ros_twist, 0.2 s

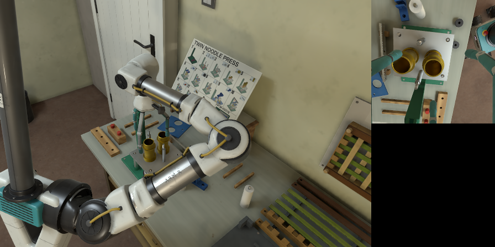R 486 -144 222, 0 0 -100, -59 81 0, 134, tips 0 -72 203, 64 37 204, -64 37 204. Base. Camera -185 -520 929, 73 25 -64, 35 -93 4

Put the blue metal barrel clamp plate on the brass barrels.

twist: {linear: {x: 0.000, y: 0.000, z: 0.000}, angular: {x: 0.00, y: 0.00, z: 0.00}}
gripper: {position: 0.175}
thumb: {thumb_x: 0.000, thumb_y: -0.035, thumb_z: -0.008}
index: {index_x: 0.018, index_y: 0.014, index_z: -0.002}
middle: {middle_x: -0.022, middle_y: 0.014, middle_z: -0.007}
cmd_vel: {linear: {x: 0.000, y: 0.000}, angular: {z: 0.00}}
